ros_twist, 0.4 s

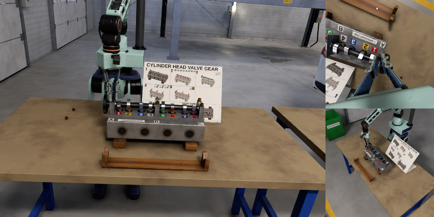R 583 48 1002, 0 1 -100, 58 -81 -1, 12. Base. Camera 1587 178 1387, -92 7 -39, 5 100 7

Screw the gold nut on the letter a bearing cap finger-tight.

twist: {linear: {x: 0.000, y: -0.002, z: -0.002}, angular: {x: -0.01, y: -0.01, z: -0.59}}
gripper: {position: 0.027}
cmd_vel: {linear: {x: 0.000, y: 0.000}, angular: {z: 0.000}}
